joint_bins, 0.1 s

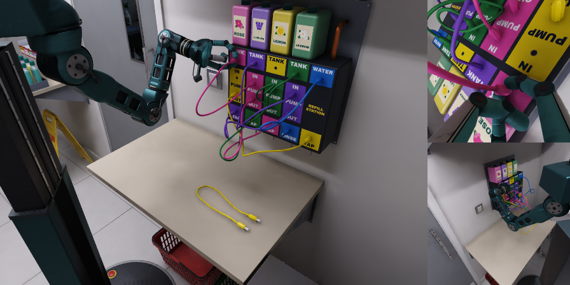R joints -45 37 114 -85 -99 -73, 571 191 1362, 96 -7 -26, 6 100 -5, 22, tips 0 29 106, 16 9 151, -9 5 146. Torso joints 823. Base. Camera 338 -815 1713, 12 82 -56, 99 -16 -2

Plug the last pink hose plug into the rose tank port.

128 128 128 128 128 128 13 128 128 128 128 128 128 128 128 128 128 128 128 128
